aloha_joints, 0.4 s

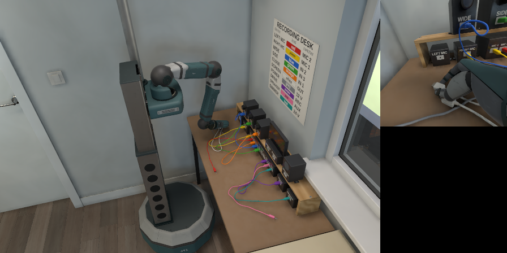R joints -23 97 105 -80 62, 443 203 13, 28 69 -66, 93 -37 1, 6, tips 16 33 124, 15 62 125, 7 44 68. Torso joints 802. Base. Camera -11 -1329 1219, 11 79 -60, 97 -21 -9
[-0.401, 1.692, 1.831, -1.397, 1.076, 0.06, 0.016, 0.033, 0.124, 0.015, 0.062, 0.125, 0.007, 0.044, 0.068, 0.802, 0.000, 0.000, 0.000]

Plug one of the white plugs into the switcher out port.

[-0.410, 1.638, 1.893, -1.393, 1.080, 0.00, 0.017, 0.050, 0.119, 0.018, 0.046, 0.120, 0.007, 0.044, 0.064, 0.802, 0.000, 0.000, 0.000]
